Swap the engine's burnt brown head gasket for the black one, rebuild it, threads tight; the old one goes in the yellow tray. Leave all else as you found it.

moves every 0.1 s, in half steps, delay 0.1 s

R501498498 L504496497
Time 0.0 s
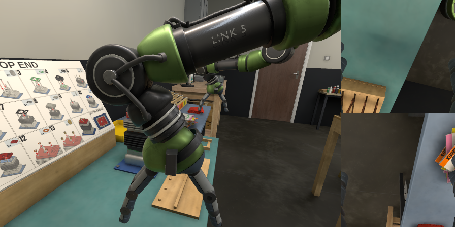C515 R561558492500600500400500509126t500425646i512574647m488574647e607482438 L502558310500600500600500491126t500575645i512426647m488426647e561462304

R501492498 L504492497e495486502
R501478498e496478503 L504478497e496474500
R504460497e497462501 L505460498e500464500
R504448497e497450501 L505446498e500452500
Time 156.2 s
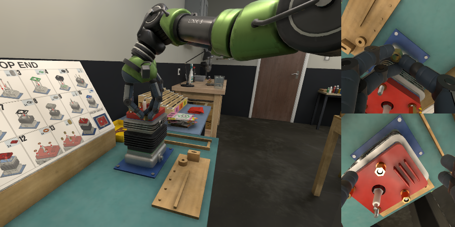C515 R478528414503600507574493567104t500439646i512560647m488560647e574479401 L483529374512599498405511471000t500509644i512487648m488499643e545479314

R516500520497492501500 L504482580t500492496i500516493
R517500519499492502500 L504490550500494500500
R515500518498492503500
R514500517497492501500 L503498506
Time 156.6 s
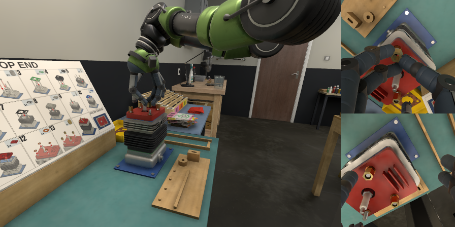C515 R481529417502600506570494571104t500439646i512560647m488560647e575479402 L483527387512599499408511463000t500509644i512487647m488499643e541476323

R514500517497492501500
R512500516497492501500
R512502516497492501500
R511502513497492501500
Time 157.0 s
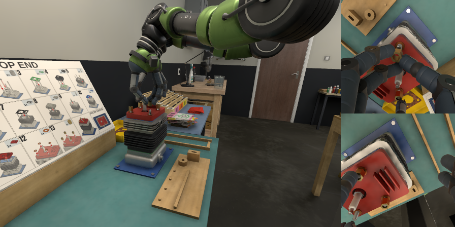C515 R483529420501600504567496574104t500439646i512560647m488560647e576479403 L484527388512599499408511463000t500509644i512488647m488499643e541476323

R511500513497492501500
R511500513497492501500
R510500510497492501500
R509500509497492501500
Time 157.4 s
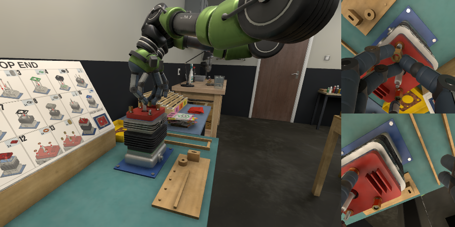C515 R484529423501600502564498577104t500439646i512560647m488560647e576479404 L483527388512599499408511463000t500509644i512488647m488499643e541476323

R509500509497492501500
R509500509497492501500
R508500507497492501500
hold
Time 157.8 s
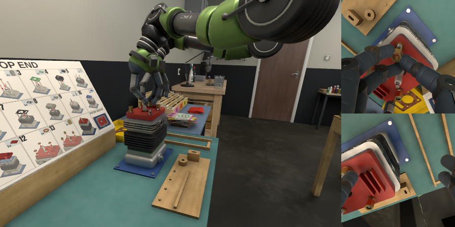C515 R485529424500600501560499580104t500439646i512560647m488560647e576479405 L483527388512599499408511463000t500509644i512488647m488499643e541476323

R503498502
R503498499500498500500
hold
hold
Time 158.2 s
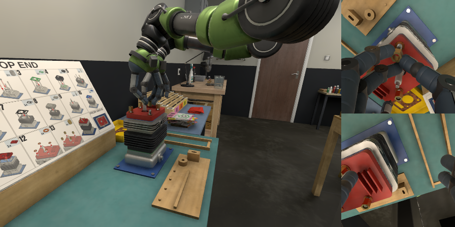C515 R486530425500600500558500581104t500439646i512560647m488560647e576479405 L483527388512599499408511463000t500509644i512488647m488499643e541476323

hold
hold
L501508498
R503500495 L501516498
R510512478 L501518498501500498500t500492497i500517492
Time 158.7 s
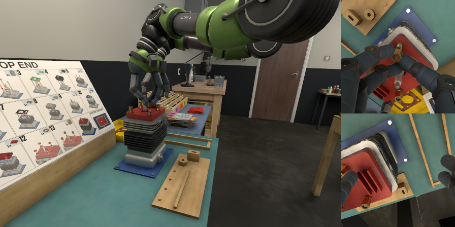C515 R486530425500600500558500581104t500439646i512560647m488560647e576479405 L483528388512599499408511463000t500509644i512488647m488499643e541476323

R513524459 L501516498
R499526452 L499512497
R478518458 L502512497
R460508482 L502512497
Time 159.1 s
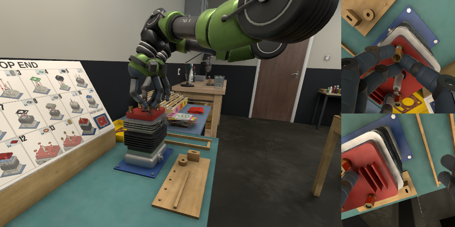C515 R486533419500600500558500581104t500439646i512560647m488560647e577480403 L483530388513599500408512463000t500510645i512488647m488499643e541476323

R454502509 L501512498
R468498533500502500500 L498512499
R492492548 L500510500500504500500
R522480542t500505501 L502506501499520502500
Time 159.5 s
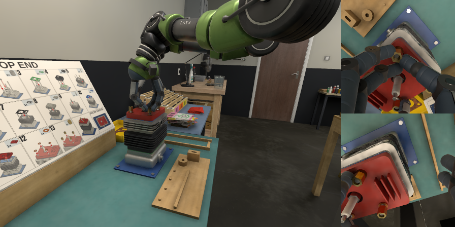C515 R480534421500600500558500582110t500433644i512560647m488560647e571477405 L483533388513599500408512463000t500509644i512487647m488499643e541476323

R546468524 L503502502499542502500i500516493
R551484492t500507502 L506500501501562503500
R539508462t500504501 L506500501502576501500
R507520454t500501500 L504500500502584501500
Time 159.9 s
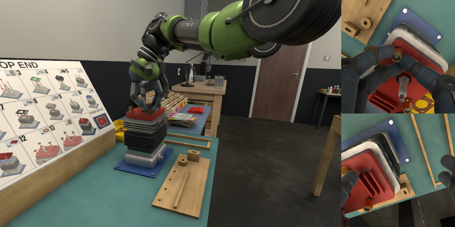C515 R487531422500600500559500581103t500440646i512560647m488560647e577479404 L484533388512599496401511491000t500510645i512488647m488499643e543477320

R478518458t500499500 L503500502500582500500t500493498i500512496
R459510484 L502500501500560500500t500498499i500504499m500501500
R456502510t500497500 Lt500501500i500499500m500499500
R469496535t500497499 Lt500502500i500498500m500497500
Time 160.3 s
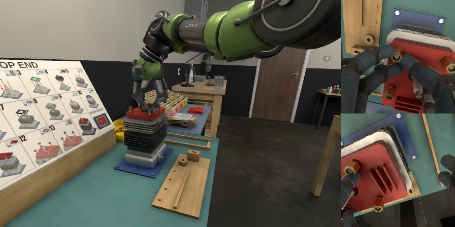C515 R483534418501600500558500582106t500437646i512560647m488560647e574478404 L484533388509599492404511527001t500511645i512487647m488499643e545478317

R491492550 L500498500t500503500i500497499m500496500
R522480542 L502492501t500504499i500496499m500495500
R545470525t500507501 L504484500t500503500
R552484493t500507502 L507472499
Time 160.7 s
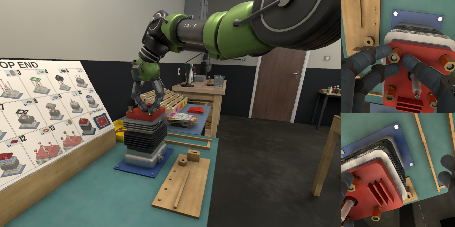C515 R482532425500600500559500581107t500436645i512560647m488560647e573478406 L483532389510599492405512528009t500515644i512482647m488495643e545479317

R543506464t500505501 L508462498t500504501i500496500m500491502
R510518453t500501501 L508468493502502501500t500513501i500488500m500481503
R478516458t500499500 L507484492t500521501i500481500m500473503
R457510483 L508496490502502501500t500526500i500476500m500470502
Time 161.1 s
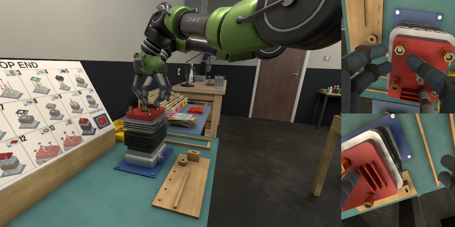C515 R486533419500600500559500581103t500440646i512560647m488560647e577479403 L485527388509599492405511529035t500527646i512472647m488478646e545479316

R452504508 L511502492502502501500t500527500i500474500m500469501
R470498534t500499500 L516502493503504504500t500527500i500474500m500471500
R493492549t500502500 L518500492i500484499
R527478542 L521500491503504504500i500492499
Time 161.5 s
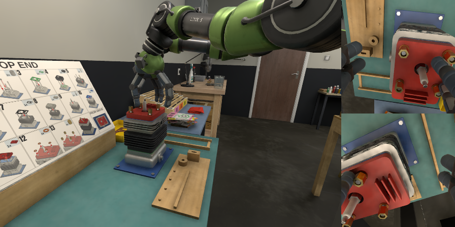C515 R480534421500600500558500581109t500434645i512560647m488560647e571477406 L487528387508599493405509531099t500559646i512442647m488443647e547480314

R546468524t500505501 L525500489t500503499
R551484492t500506501 L527500488
R541508463 L528500486503502502500
R508518452t500501500 L525502484503504502500
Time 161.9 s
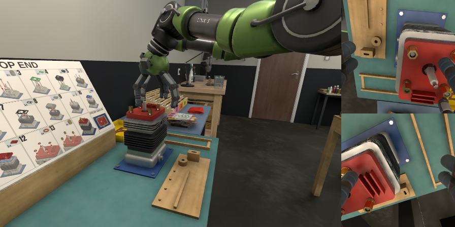C515 R487531422500600500559500581103t500440646i512560647m488560647e577479404 L491528385506600494406508532104t500561645i512440646m488440647e550481310

R478518458t500499500 L522502485
R459510484 L521504487502504501500
R453502510t500498500 L520502488501502503500
R472496535 L522502489503502504500
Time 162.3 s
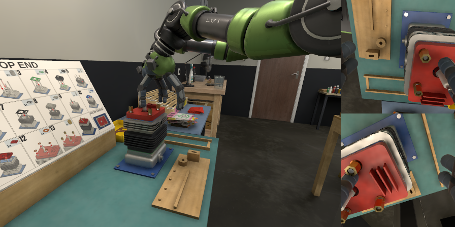C515 R482534418501600500558500582106t500436645i512560647m488560647e574478404 L494528383505600495406506534105t500561645i512440646m488440647e553482307

R493492549 L522502489503502504500
R525480541t500504501 L524502490503504502500
R546470524 L524500490
R551484492t500506502 L524500490502504501500
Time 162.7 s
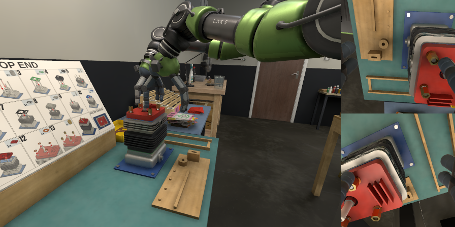C515 R482532425500600500559500581106t500437645i512560647m488560647e573478406 L497529382504600497407505536105t500562645i512440646m488440647e555483303

R541508463t500504501 L522500489501502503500
R510518453t500501500 L518500487503502504500
R479518459t500499500 L516502488503502504500
R459510484t500498499 L512502491503504502500
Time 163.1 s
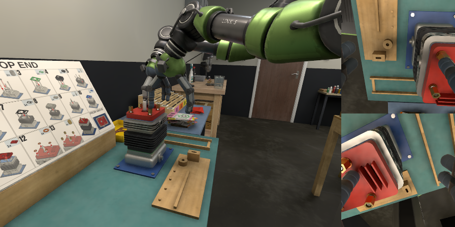C515 R486533419500600500559500581103t500440646i512560647m488560647e577479403 L501529380502600498407502537105t500562645i512440646m488440647e557483300

R453502510 L513502493
R470496534 L513502493502504501500
R493492549 L513500493
R525480541 L515500494503504504500
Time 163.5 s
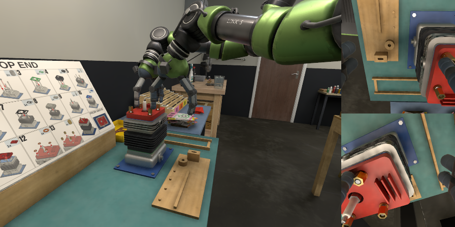C515 R480534421500600500558500581109t500434644i512560647m488560647e571477406 L502530379501600499408502539105t500562645i512440646m488440647e559484297

R546470528t500505502 L515498494
R543472513t500506502
R531482501t500504501
R512490500t500501500
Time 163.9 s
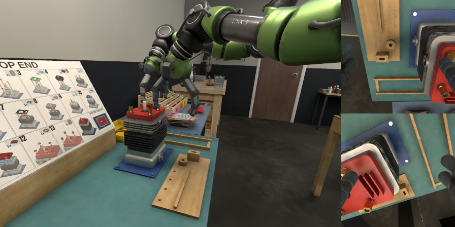C515 R486530425500600500559500581103t500440646i512560647m488560647e576479405 L504529379500600500408500540105t500562645i512440646m488440647e560484295

Rt500499500
hold
hold
hold
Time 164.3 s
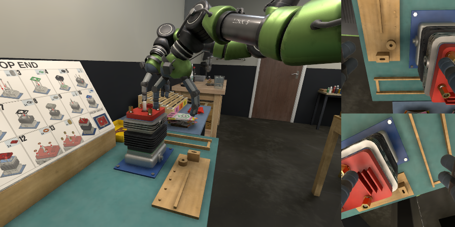C515 R486530425500600500559500581104t500439646i512560647m488560647e575479406 L503530378500600500408500540105t500562645i512440646m488440647e560484295

R512510479 L486514488
R516524459 L468526480
R500526450 L456528489
R477518455 L456520512
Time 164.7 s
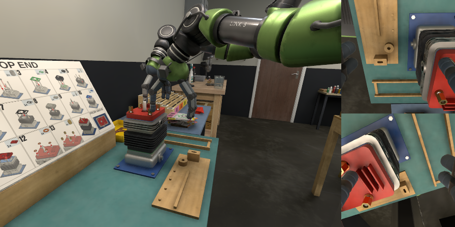C515 R487532420500600500559500581104t500439646i512560647m488560647e578480404 L499533377500600500408500540104t500561645i512440646m488440647e560484295

R460508482 L476510535
R454502509 L501504547
R472498535t500500499 L529498539
R495492550 L548492520
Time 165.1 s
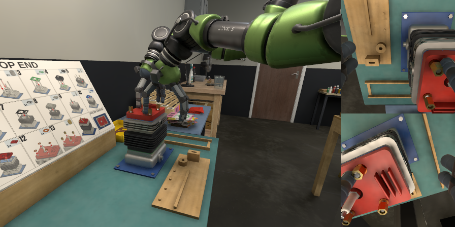C515 R480534419501600500558500581107t500436645i512560647m488560647e572478405 L497534382500600500408500539109t500566644i512440646m488440647e557483301

R528480543 L550478489
R549468523t500504501 L538470464t500493502
R551482487t500503501 L510486449500500500500t500492502
R536506460t500501501 L480508450t500493502
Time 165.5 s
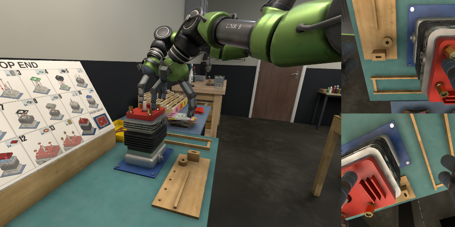C515 R486531425500600500559500581104t500439645i512560647m488560647e576479405 L503531381500600500409500542106t500563645i512440646m488440647e559484296

R503520449 L458520469t500494501
R472520455t500499500 L453518506t500499500
R456512485 L472512537t500502499
R455504514 L500504550t500503499
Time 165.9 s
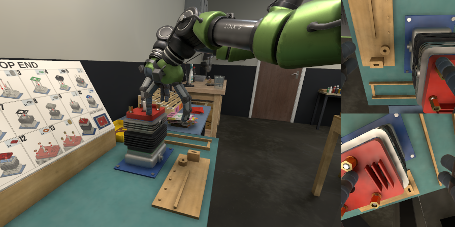C515 R483534417501600500558499581105t500438646i512560647m488560647e575479403 L496534378500600500408500540101t500558646i512440646m488440647e558483298

R475498536 L530498540t500504499
R501492548 L551492519t500501500
R530480540t500503501 L551478487t500498501
R547468522t500504501 L539468462t500495502
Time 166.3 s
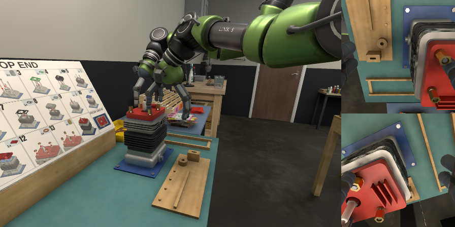C515 R481533424500600500559500581106t500436645i512560647m488560647e572478406 L500533383500600500408500540110t500567644i512440646m488440647e558483299

R542470507 L509484448t500494502
R524480498t500501500 L477508451t500494501
L457522471t500496501
L455520507t500499500
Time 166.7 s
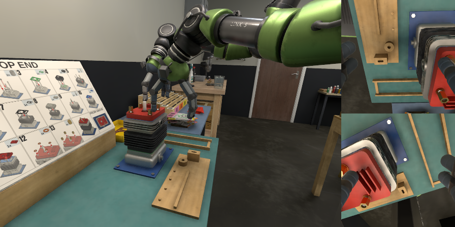C515 R486529425500600500559500581104t500439646i512560647m488560647e576479405 L500533376500600500409500541103t500560646i512440646m488440647e560484295

Rt500499500 L475510536t500502499
L503502548t500502499
L531496538
L550492517
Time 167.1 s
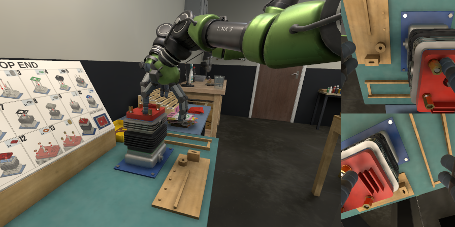C515 R485530425500600500558500581105t500438646i512560647m488560647e576479405 L497534382500600500408500540107t500564644i512440646m488440647e557483301

L550478484
L536470460
L505486450t500495502
L475510454t500497501
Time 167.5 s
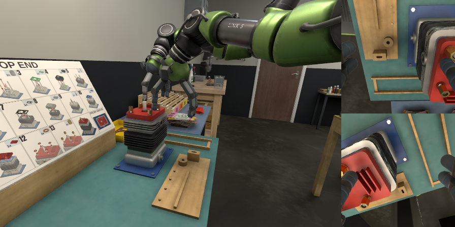C515 R486529425500600500559500581105t500438646i512560647m488560647e576479405 L503531380500600500409500541105t500562645i512440646m488440647e560484296

L458522481t500499500
L457518511t500501500
L478508536
L504502546
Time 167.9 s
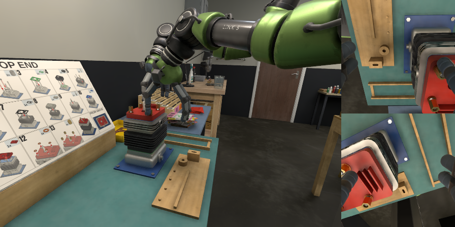C515 R486529425500600500558500581105t500438646i512560647m488560647e576479405 L496534379500600500408500540104t500561646i512440646m488440647e558483298

L531498535
L549492516
L547478485t500496500
L536470460t500494501
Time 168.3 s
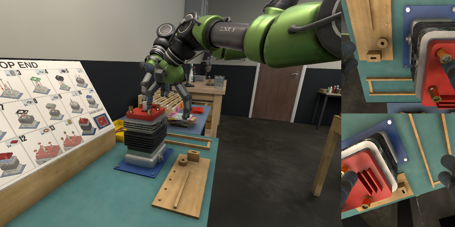C515 R486530425500600500559500581105t500438646i512560647m488560647e576479405 L501533383500600500409500540109t500566645i512440646m488440647e558483299

L506486448t500494501
L476510452t500496501
L458522481t500499500
L457518511t500501500
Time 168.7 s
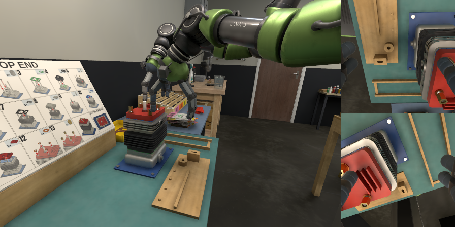C515 R486529425500600500559500581105t500438646i512560647m488560647e576479405 L499533376500600500409500540103t500560646i512440646m488440647e560484296

L478510536
L503502548t500502500
L532496536
L549492516
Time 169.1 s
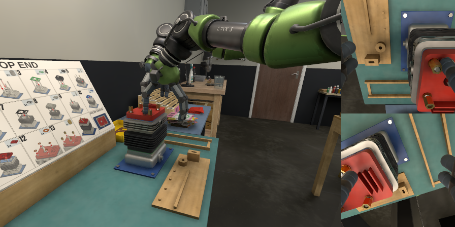C515 R485530425500600500558500581105t500438646i512560647m488560647e576479405 L497534383500600500408500540108t500565645i512440646m488440647e557483301

L550478484
L536470460t500495501
L505486450t500494501
L476510452
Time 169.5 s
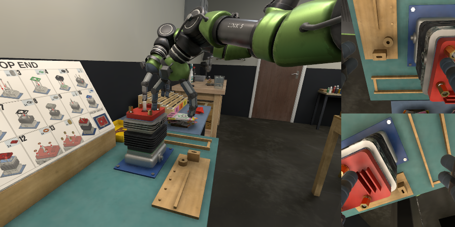C515 R486529425500600500559500581105t500438646i512560647m488560647e576479405 L503531380500600500409500541105t500562646i512440646m488440647e560484296

L458522481t500499500
R498500499 L457518511t500501500
L477510537
L503502548
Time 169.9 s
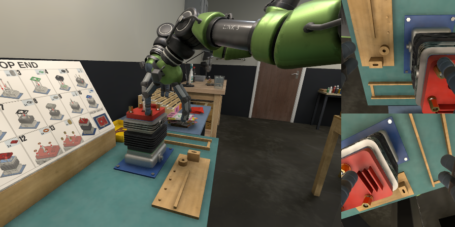C515 R486529425500600500558500581105t500438646i512560647m488560647e576479405 L496534379500600500408500540104t500561646i512440646m488440647e558483298

L531498535
L550492514
L548478483
L536470460t500495501
